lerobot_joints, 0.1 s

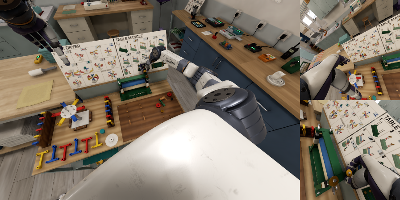R joints 38 51 -34 71 69 -54 -18, 636 -418 214, 0 0 -100, 94 34 0, 18, tips 15 31 124, 24 64 125, 7 63 125, -10 43 56, -22 41 51. L joints 105 18 -78 94 69 -96 73, 563 -5 568, 0 0 -100, -100 0 0, 96, tips 15 12 123, 21 -106 124, 4 -106 125, -13 -107 122, -28 -104 102. Torso joints 910. Base. Head -39 57. Camera 104 -43 782, 42 -34 -84, -63 -78 0
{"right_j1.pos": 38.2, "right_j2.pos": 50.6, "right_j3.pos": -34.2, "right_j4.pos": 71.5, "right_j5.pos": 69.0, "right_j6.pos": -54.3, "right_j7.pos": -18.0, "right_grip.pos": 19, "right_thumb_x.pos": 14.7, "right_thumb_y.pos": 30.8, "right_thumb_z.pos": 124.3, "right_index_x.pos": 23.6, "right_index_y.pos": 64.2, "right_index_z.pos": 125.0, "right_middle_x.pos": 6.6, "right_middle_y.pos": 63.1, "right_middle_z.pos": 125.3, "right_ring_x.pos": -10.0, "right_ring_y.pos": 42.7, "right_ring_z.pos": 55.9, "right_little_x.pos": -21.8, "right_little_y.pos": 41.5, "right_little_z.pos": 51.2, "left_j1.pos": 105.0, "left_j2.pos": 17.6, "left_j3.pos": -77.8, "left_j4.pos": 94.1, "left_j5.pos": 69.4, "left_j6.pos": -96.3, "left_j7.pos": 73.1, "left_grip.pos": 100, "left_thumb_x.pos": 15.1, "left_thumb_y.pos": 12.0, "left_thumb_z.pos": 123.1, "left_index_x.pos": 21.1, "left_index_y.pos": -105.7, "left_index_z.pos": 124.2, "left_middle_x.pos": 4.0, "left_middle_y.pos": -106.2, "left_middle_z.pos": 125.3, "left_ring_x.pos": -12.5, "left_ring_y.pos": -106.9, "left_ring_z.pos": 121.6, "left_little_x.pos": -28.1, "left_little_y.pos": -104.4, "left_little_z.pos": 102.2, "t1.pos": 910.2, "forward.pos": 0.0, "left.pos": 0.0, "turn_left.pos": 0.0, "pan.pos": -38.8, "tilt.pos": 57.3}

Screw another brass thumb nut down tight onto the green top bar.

{"right_j1.pos": 38.2, "right_j2.pos": 50.6, "right_j3.pos": -34.3, "right_j4.pos": 71.4, "right_j5.pos": 69.0, "right_j6.pos": -54.2, "right_j7.pos": -18.0, "right_grip.pos": 24, "right_thumb_x.pos": 14.7, "right_thumb_y.pos": 26.8, "right_thumb_z.pos": 124.3, "right_index_x.pos": 24.1, "right_index_y.pos": 68.2, "right_index_z.pos": 125.0, "right_middle_x.pos": 6.6, "right_middle_y.pos": 67.2, "right_middle_z.pos": 125.3, "right_ring_x.pos": -10.1, "right_ring_y.pos": 43.0, "right_ring_z.pos": 55.7, "right_little_x.pos": -21.2, "right_little_y.pos": 40.8, "right_little_z.pos": 51.8, "left_j1.pos": 105.0, "left_j2.pos": 17.6, "left_j3.pos": -77.8, "left_j4.pos": 94.1, "left_j5.pos": 69.4, "left_j6.pos": -96.3, "left_j7.pos": 73.1, "left_grip.pos": 100, "left_thumb_x.pos": 15.1, "left_thumb_y.pos": 12.0, "left_thumb_z.pos": 123.1, "left_index_x.pos": 21.1, "left_index_y.pos": -105.7, "left_index_z.pos": 124.2, "left_middle_x.pos": 4.0, "left_middle_y.pos": -106.2, "left_middle_z.pos": 125.3, "left_ring_x.pos": -12.5, "left_ring_y.pos": -106.9, "left_ring_z.pos": 121.6, "left_little_x.pos": -28.1, "left_little_y.pos": -104.4, "left_little_z.pos": 102.2, "t1.pos": 910.2, "forward.pos": 0.1, "left.pos": 0.0, "turn_left.pos": 0.0, "pan.pos": -38.8, "tilt.pos": 57.2}
